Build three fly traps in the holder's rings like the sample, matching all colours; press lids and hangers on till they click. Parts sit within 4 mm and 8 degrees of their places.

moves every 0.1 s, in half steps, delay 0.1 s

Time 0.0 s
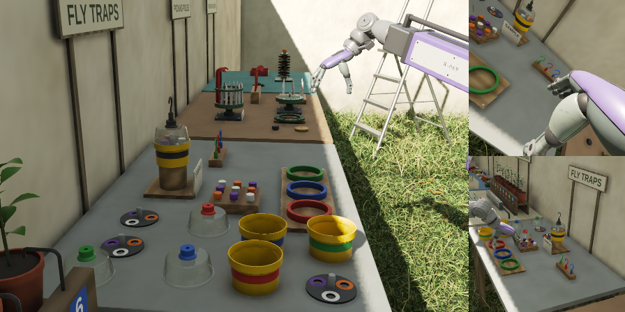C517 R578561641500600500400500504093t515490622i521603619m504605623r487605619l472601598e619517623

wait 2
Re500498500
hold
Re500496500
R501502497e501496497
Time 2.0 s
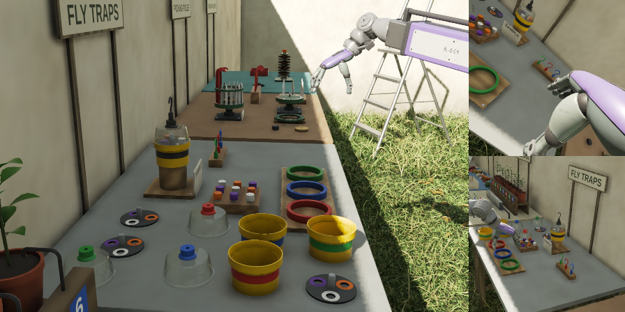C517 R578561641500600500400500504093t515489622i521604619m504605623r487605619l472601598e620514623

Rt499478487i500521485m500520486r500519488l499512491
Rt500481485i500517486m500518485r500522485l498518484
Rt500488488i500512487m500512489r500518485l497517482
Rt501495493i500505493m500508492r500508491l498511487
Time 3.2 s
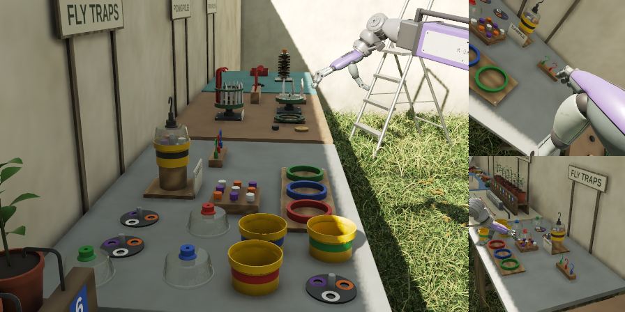C517 R589561631500600500400500504093t515463605i521631598m504632603r487632600l468624577e633514610

B462533501
B469527500
B479518500
B490508500
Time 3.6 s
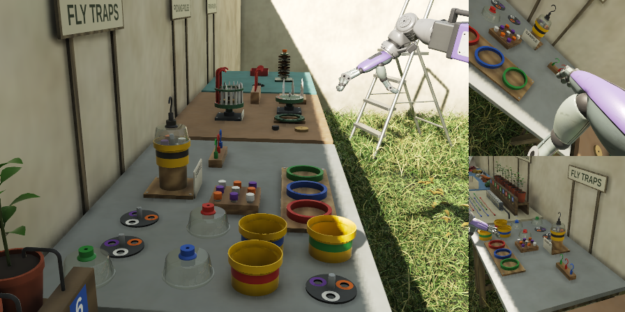C517 R605560616500600500400500504093t515463605i521631598m504632603r487632600l468624577e646514597

hold
hold
hold
hold
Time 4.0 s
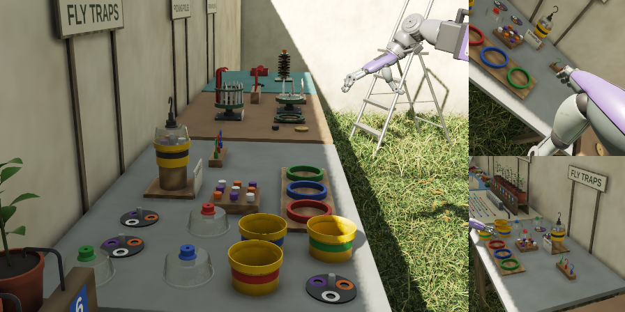C517 R605561616500600500400500504093t515463605i521631598m504632603r487632600l468624577e647514597

R486498483t500501501i500499502m500499502r500498502l500499502
R468500464t500504503i500495505m500495505r500495505l501496505
R444504438t500508506i500492508m500492508r500491508l502494508
R428510420t500509508i500489509m500489509r500489509l503492509
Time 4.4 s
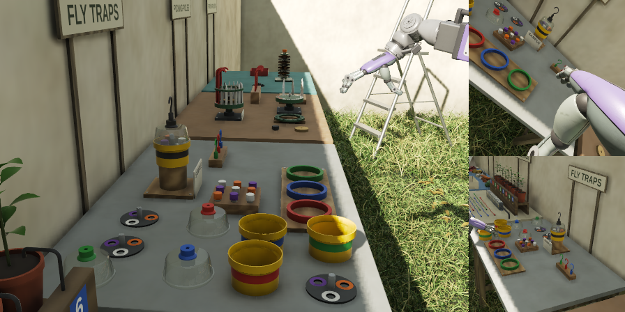C517 R601561611500600500400500504093t515465606i521628602m504629606r487629603l469622580e642515592

R414516403t500511508i500493505r500494505l502495506
R412518396t500513509i500494503m500496501r500495504l501496504
R411520392t500499500i500499501m500499501r500499501l500501499
R412520390t500499500i500497503m500497503r500497502l500499501
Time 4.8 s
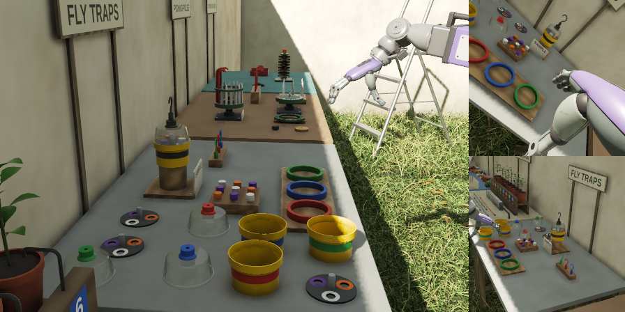C517 R584564592501600500400501504093t515478617i521618609m504620612r487620610l471615588e628518575

R416522388t500499498m500497503l501498502
R417522386t501519508i500492504m500495502
R419522385t500499499i500499500m500499500l500501500
R421524385t500501500i500499500l500499501
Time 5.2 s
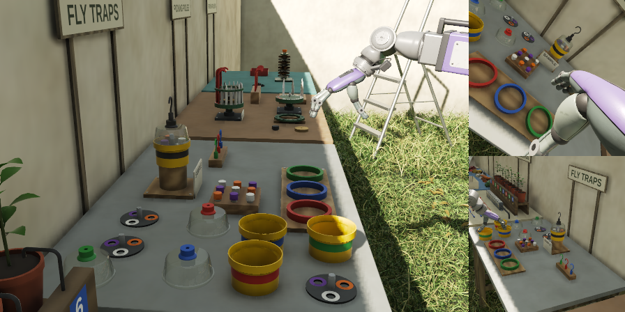C517 R567569569501600500400501504093t515483619i521613612m504616615r487618612l472613589e614521557

R425524385t501513504i500491503m500494502
R427524383t503540509i499480507m500487504
R429524382t500493497i500503499m500502500
R431524382t499482492
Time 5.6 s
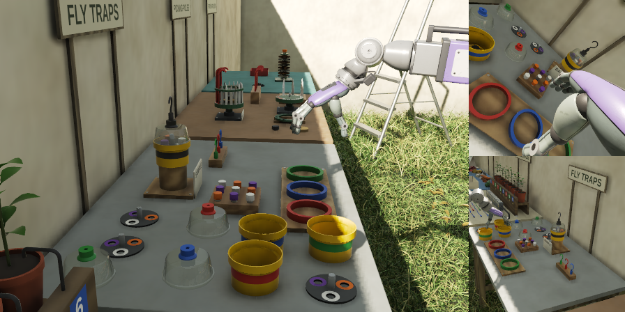C517 R551574546501600500400501504087t516503625i521601617m504608618r487618612l472613590e601525538

R432524379
R434526378
R438526377i500502499
R442526378
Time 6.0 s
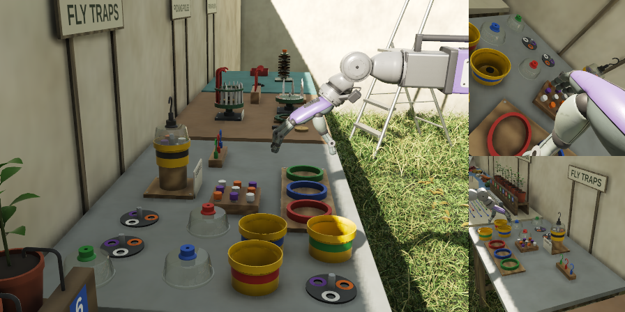C517 R537580521501600500400501504093t514478616i521615612m504618616r487618612l472613590e589530518

R443526375
R445526375
R447526374
R450530375
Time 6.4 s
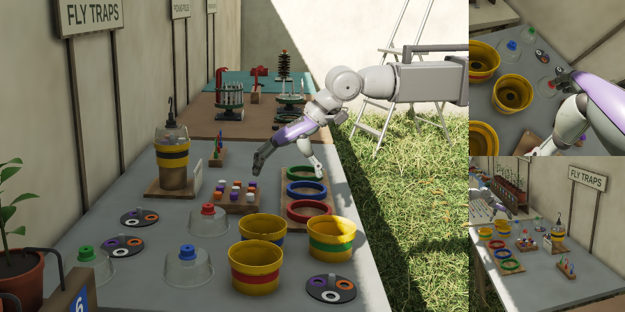C517 R527584498501600501400500504093t514478616i521616611m504618616r487618612l472613590e580533502

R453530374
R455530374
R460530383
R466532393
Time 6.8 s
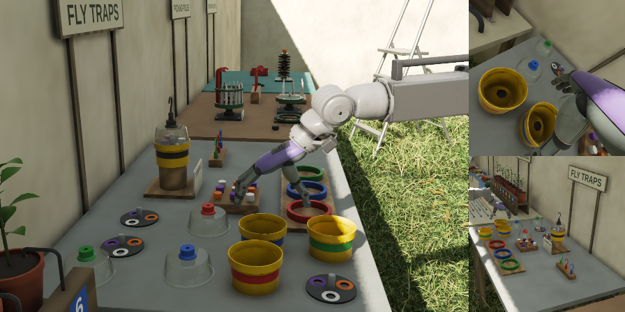C517 R517591473501600501400500504093t514478616i521616611m504618616r487618612l472613590e569539480

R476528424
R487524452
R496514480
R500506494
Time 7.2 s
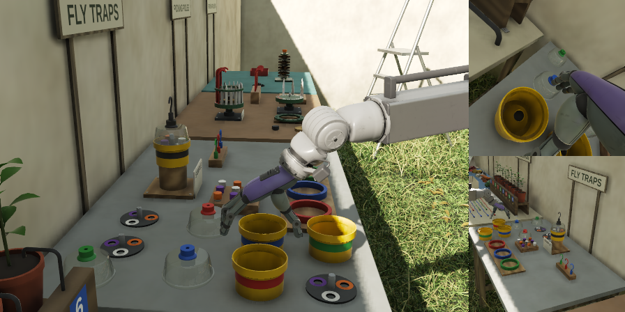C517 R511598455500600500400500504093t514478616i521616611m504618616r487618612l472613590e563545465

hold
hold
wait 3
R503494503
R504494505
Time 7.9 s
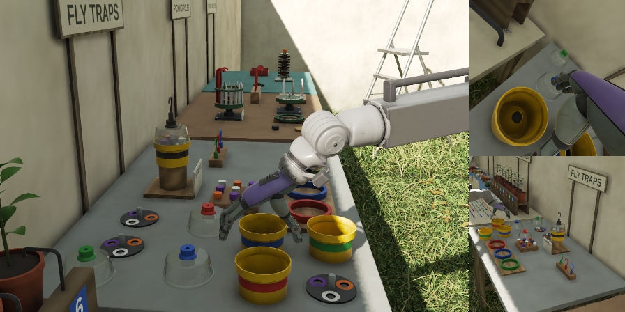C517 R511598455500600500400500504093t514478616i521616611m504618616r487618612l472613590e563545465

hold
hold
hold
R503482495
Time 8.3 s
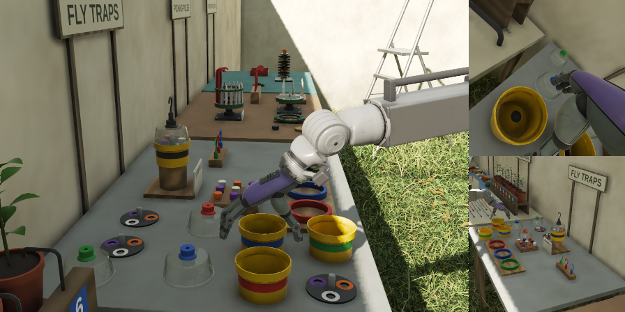C517 R511598455500600500400500504093t514478616i521616611m504618616r487618612l472613590e563545465

R506472486
R510476474
R512490467
R509508474
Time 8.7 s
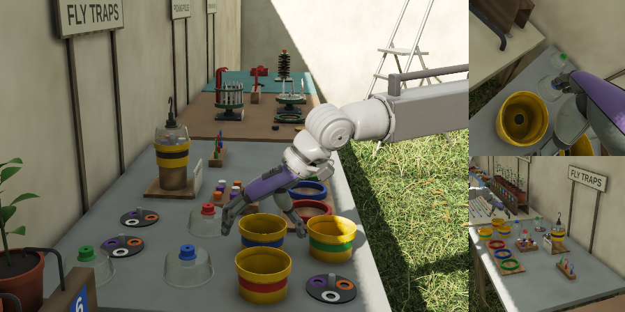C517 R512594450500600500400500504093t514478616i521616611m504618616r487618612l472613590e564542461

R506520486
R503516497
R503506501
hold
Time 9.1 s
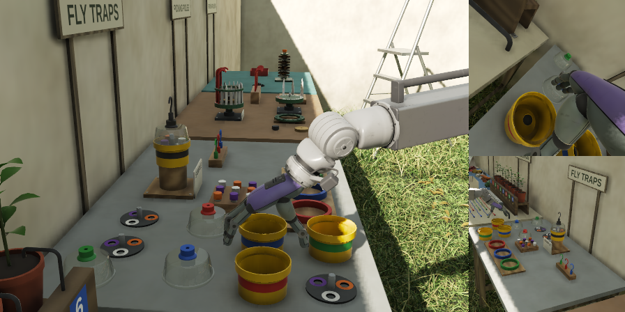C517 R513598448500600500400500504093t514478616i521616611m504618616r487618612l472613590e565545459

hold
hold
R503510501
R503524501
R503536501
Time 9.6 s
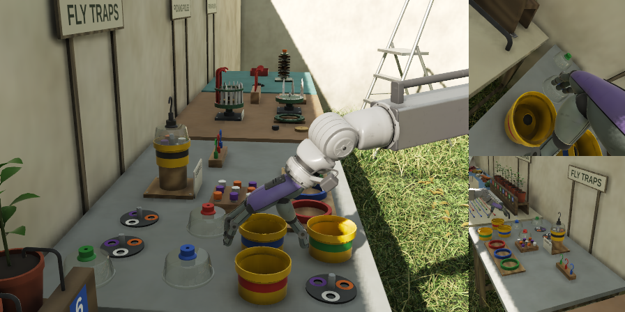C517 R513599448500600500400500504093t514478616i521616611m504618615r487618612l472613590e565547459

R503540501
R501538502
R501530502
R503516501
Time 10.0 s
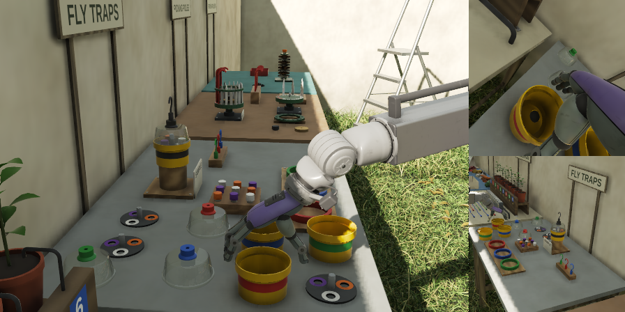C517 R513607448500600500400500504093t514478616i521616611m504618615r487618612l472613590e564554459

R503506501
hold
hold
hold
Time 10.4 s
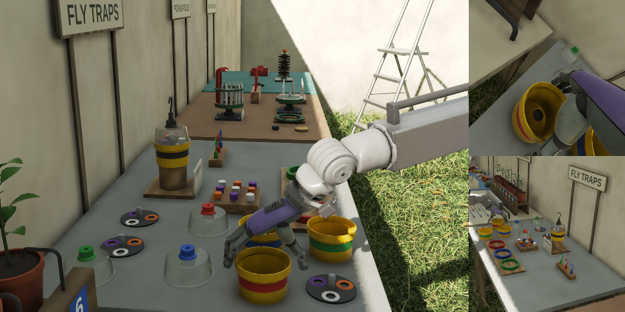C517 R513609448500600500400500504093t514478616i521616611m504618615r487618612l472613590e564555459

Rt501503501i500497502m500496502r500496502l500497503
Rt501505502i500496503m500494503r500495503l500495504
Ri500496503m500495503
Rt501503502i500495503m500496503r500497502l500495503
Ri500495503m500496503r500497502l500495504
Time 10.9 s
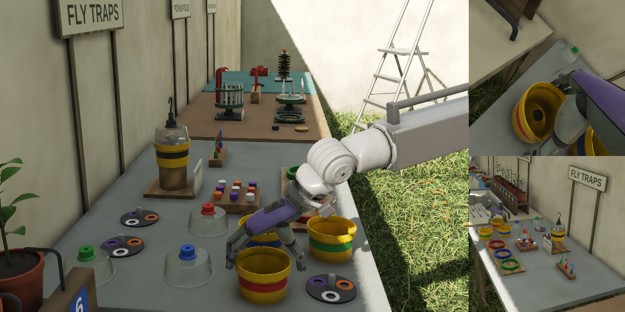C517 R513609448500600500400500504093t515482618i521611614m504612619r488613615l472607594e564555459

Rt500501501i500495503m500496503r500497502
Rt500502501i500501500m500495503r500497502l500496503
Rt500503502i500502499m500495502r500497502l500495503
Rt500504502m500494501r500496502
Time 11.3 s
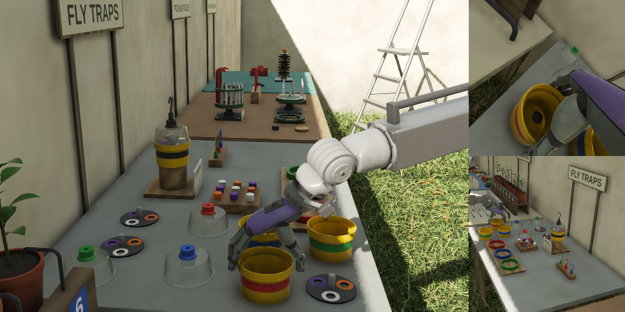C517 R513609448500600500400500504093t515484619i521609616m504607622r488610617l472603598e564554459

Rt500504502m500495500r500496502
Rt500505502m500495500r500496502
Rt500503500i500497501m500499500r500495501
Rt500509502i500494503m500497501r500495501
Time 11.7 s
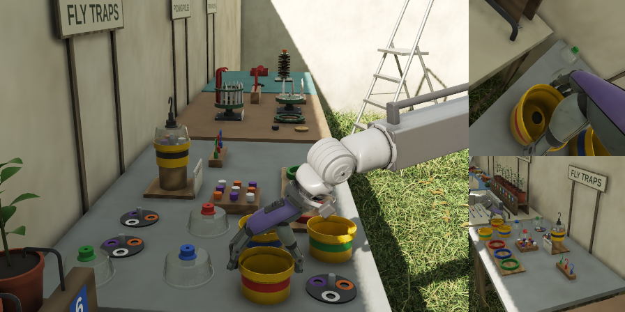C517 R513609448500600500400500504093t515487621i521610615m504603622r488604619l471599600e564554459

Rt500515502i500491503m500495501r500497500
R503484501t500516503i500492503m500493502
R503464503t499516502i500492502m500490501r500497501l500499501
R506436513r500496501
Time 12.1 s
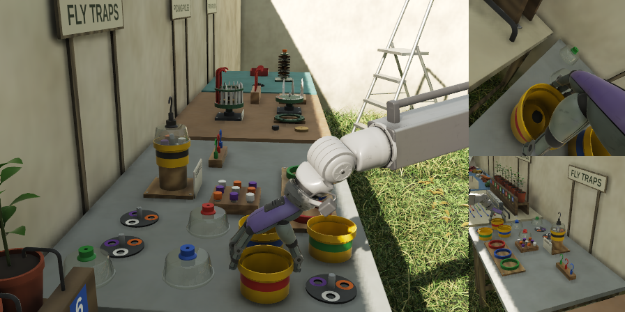C517 R513606448500600500400500504093t516491622i521606617m504604623r488602619l471599600e565552459

R514412529501502502500m501490501
R524404555501504502500t498515502
R537414583500506500500
R545434607500506500500
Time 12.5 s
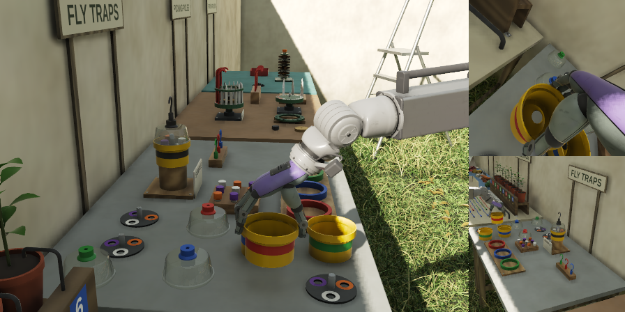C517 R517589458499600500400499507093t516490622i521605617m504603623r487601620l471598600e570538467

R551456620500508500500
R553476626500508500500
R555492627500508500500
R556502629499508498500
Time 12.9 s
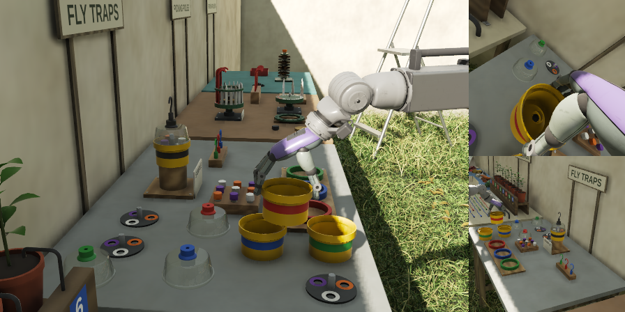C517 R528583482499600500401499512093t516490622i521605617m504603623r488601620l471598600e581533487

R554510630500508494500t497515502i500494502
R552518630499508490500
R552526628499508490500
R549532619499508490500
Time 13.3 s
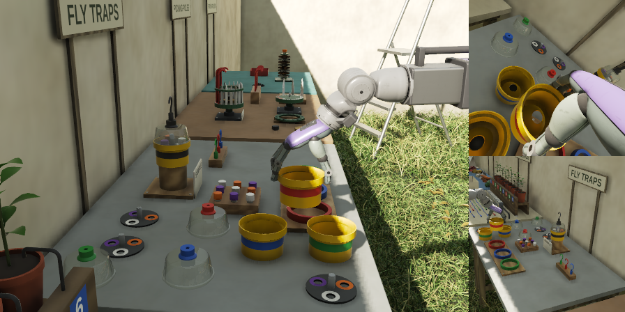C517 R538587508504600498402504517093t515490622i521605617m504603623r487601620l471598600e589535508

R545536607501508489500
R536536587501506489500
R523536560499504490500
R512526532499502492500
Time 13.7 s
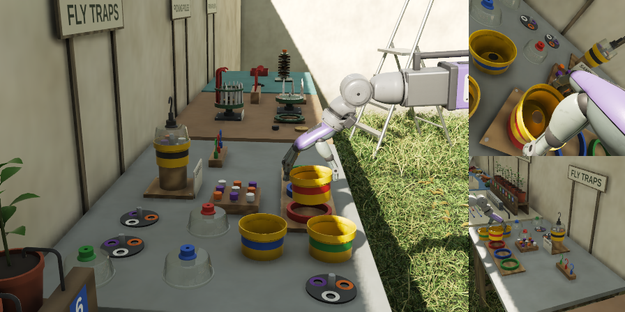C517 R546595526511599497403511521093t515490622i521605617m504603623r488601620l471598600e593540522

hold
R503502501
hold
hold
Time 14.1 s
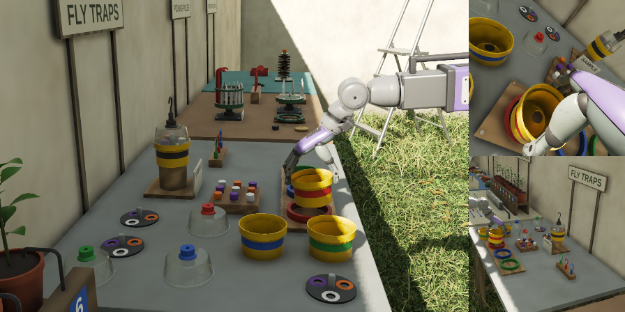C517 R546597527513599497403513522093t515490622i521605617m504603623r488601620l471598600e592541523

hold
hold
hold
R502500499
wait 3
R492510502497500499500
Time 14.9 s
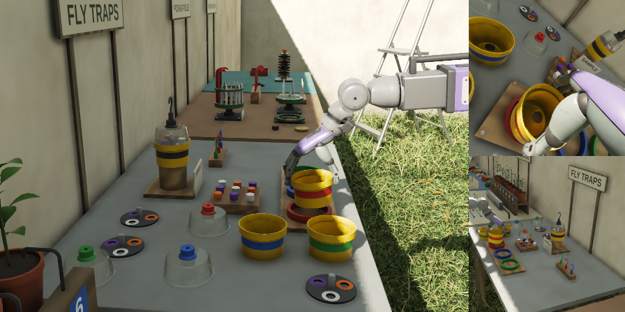C517 R546597527513599497403513522093t515490622i521605617m504603623r488601620l471598600e592541523

R485520505496500495500t497514502i499495502m501490502r501497501
R485520505
R489512504
R492506502501500502500
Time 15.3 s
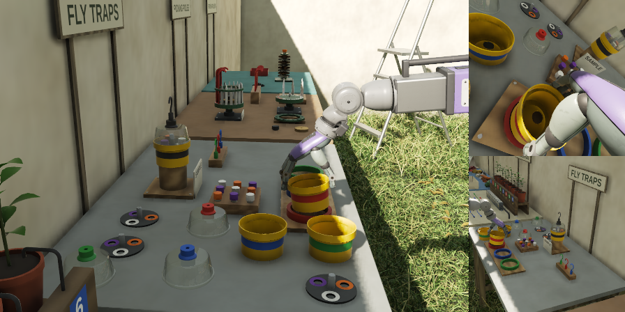C517 R544600528515599495404516521093t514490622i521606618m504603623r488601620l471598600e589543524

R496504501502500506500
R503506501502500512500
R508512499504500518500
R513518500504500518500t499516502m501493500r500499500
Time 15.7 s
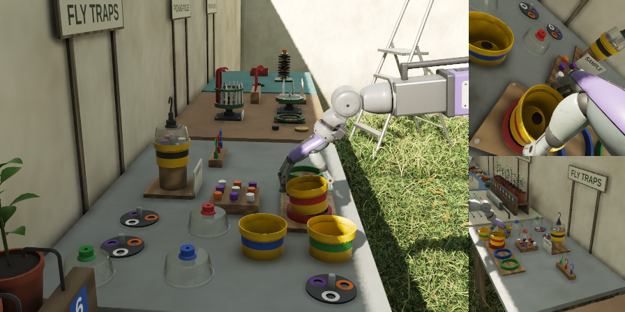C517 R543602528511599496403511522093t514488621i521604618m504602624r488600620l471598600e592546524

R512518498503500516500
R510514499501500510500
R504508501502500506500
R503504501m500490501r500497501
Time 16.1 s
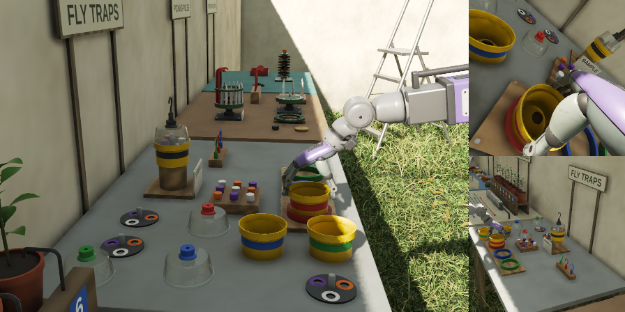C517 R545605527502600498402503522093t514489621i521605618m504603623r488601620l471598600e596550523

hold
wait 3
Rt499507502i500498501m501495501r500499500
Rt499500500i501500500m501500500r501500500
Rt500499500i500500499m500501500r500501500
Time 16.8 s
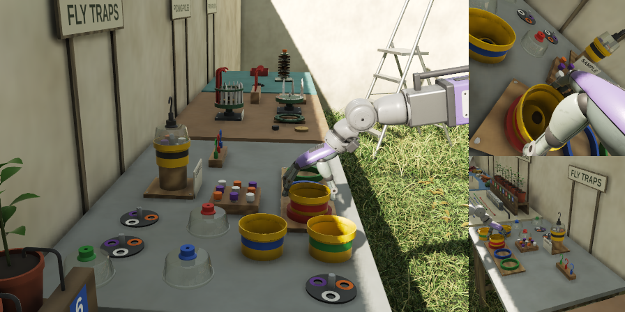C517 R545606527501600499402501522093t515489621i521606618m504603623r488601620l471598600e597551523

Rt500500499i500501499l500501499
Rt500500499m500501500r500501500
Rt500499499i500502499m500501500r500500501l500502499
Rt499495497i500505497m500506498r500505498l500504498
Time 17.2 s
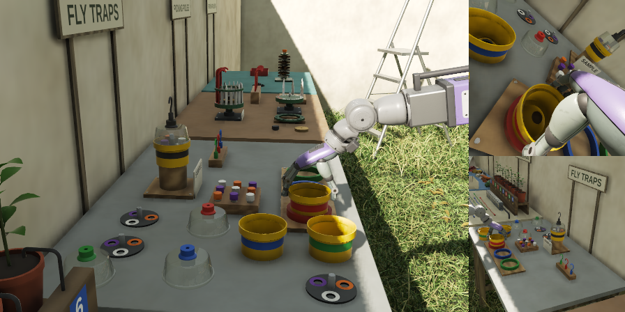C517 R545606527501600499402501522093t515487620i521607617m504605623r488603620l471599600e597551523

Rt502491495i500508495m500511494r500510495l501507495
Rt500490495i500509494m500512493r500514492l500512491
Rt499494498i500505497r500510494
Rt499498499r500506496
